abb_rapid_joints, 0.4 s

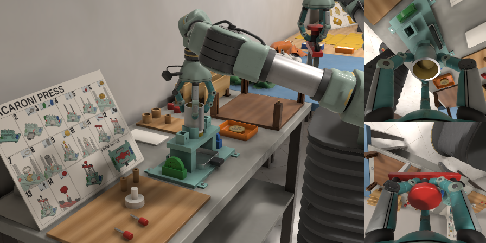R joints 133 62 -81 123 -107 152 114, 274 -297 337, 0 0 -100, 24 97 0, 20, tips 0 -19 146, 16 8 145, -16 8 145. L joints 108 14 -100 78 142 -107 -91, 546 43 170, 0 0 -100, 99 -12 1, 54, tips 0 36 147, 30 -18 147, -30 -18 147. Torso joints 276. Base. Camera 102 1189 620, 36 -86 -37, -92 -39 0
T_ROB_R: MoveAbsJ [133.0,61.7,-80.7,123.3,-107.3,152.3,114.2], vmax, fine, tool0;
T_ROB_R: g_MoveTo 20.3;
T_ROB_R: Set_thumb [0.0,-19.1,145.7];
T_ROB_R: Set_index [15.5,8.4,145.4];
T_ROB_R: Set_middle [-15.7,8.4,145.4];
T_ROB_L: MoveAbsJ [107.8,14.4,-99.6,78.4,141.6,-107.0,-90.7], vmax, fine, tool0;
T_ROB_L: g_MoveTo 54.1;
T_ROB_L: Set_thumb [0.0,35.6,146.9];
T_ROB_L: Set_index [29.8,-17.5,146.7];
T_ROB_L: Set_middle [-30.1,-17.6,146.6];
Set_torso [275.7];
Set_base [0.0,0.0,0.0];

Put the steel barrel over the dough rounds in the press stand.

T_ROB_R: MoveAbsJ [133.4,61.5,-80.8,122.9,-107.3,152.7,113.9], vmax, fine, tool0;
T_ROB_R: g_MoveTo 34.5;
T_ROB_R: Set_thumb [2.0,18.9,117.7];
T_ROB_R: Set_index [-23.4,-18.7,104.4];
T_ROB_R: Set_middle [20.3,-16.7,110.4];
T_ROB_L: MoveAbsJ [107.7,14.5,-99.6,78.5,141.5,-106.9,-90.7], vmax, fine, tool0;
T_ROB_L: g_MoveTo 67.8;
T_ROB_L: Set_thumb [0.0,42.4,146.9];
T_ROB_L: Set_index [36.1,-20.7,146.6];
T_ROB_L: Set_middle [-36.2,-20.8,146.6];
Set_base [-0.1,-0.1,0.0];
